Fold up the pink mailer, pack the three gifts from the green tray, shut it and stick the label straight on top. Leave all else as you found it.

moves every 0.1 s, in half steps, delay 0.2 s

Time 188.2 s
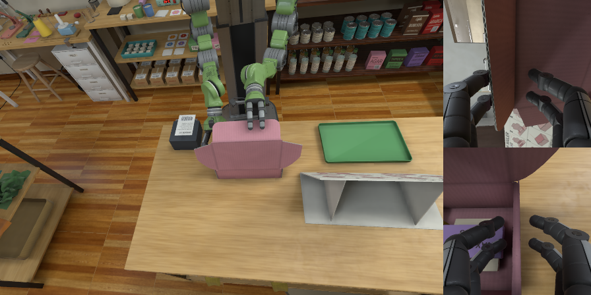C556 R469692371498566425400500503034t518475646i518525647m482525647r482475646e460671492 L508650365496511401501599511038t518523646i518469646m482469646r482523646e538679490

R501430504 L508452553516500501500i500501500m500500501r500505500
R498428504498494501500t500497500i500503500m500503500r500497500 L525458546519502506500i500505501m500501500
R481430504496474508500 L567476526529508517500m500503500
R463434504493452515500 L608494508537512525500i500503500m500504500
R450434505491438518500 L626500500541514530500i500502500
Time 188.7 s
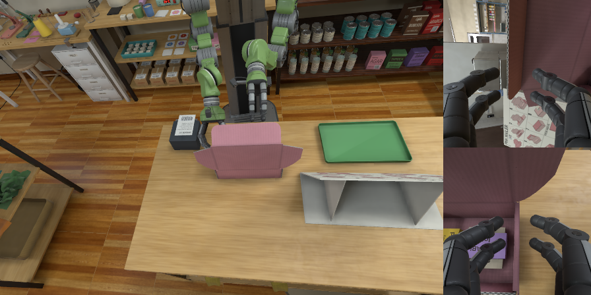C556 R466674372505564424400496491039t518473646i518528647m482527647r482473647e459666490 L517642376491530405494595531041t518528647i518471647m482469647r482528647e540674490

R446434506490430521500 L624504496543516534500
R444434507490426521500 L601518481550520541500
R447434501490426521500 L579534462558524545500
R458450478489430520500 L561542448559524547500
R471464452491434518500 L547538441555522544500
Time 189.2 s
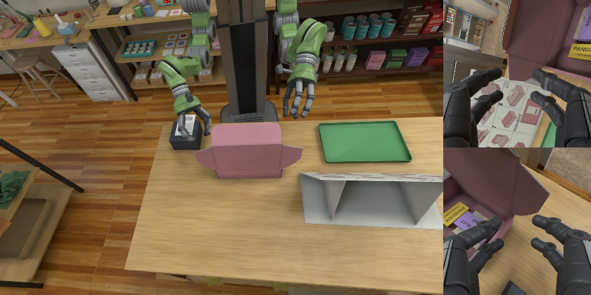C556 R454659373537562431424478440040t518472646i518528647m482528647r482472647e446658482 L542647371464558427475570567040t518528647i518472647m482472647r482528647e559659477

R485474433491440518500 L521526432543516534500
R494480429491448516500 L499512428528510522500
R497486458494468509500 L491504455512506511500
R499490488 L492500489
Le501538480
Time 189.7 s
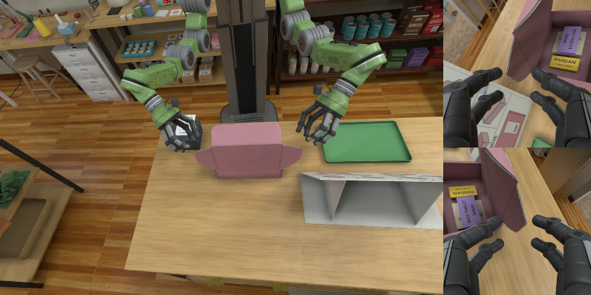C556 R450653358558565451466465413040t518472646i518528647m482528647r482472647e436639459 L547654355439565455472535589040t518528647i518472647m482472647r482528647e569637456

L497496507
hold
R502502499500500500500 Le502534479
L498502497
L496500498
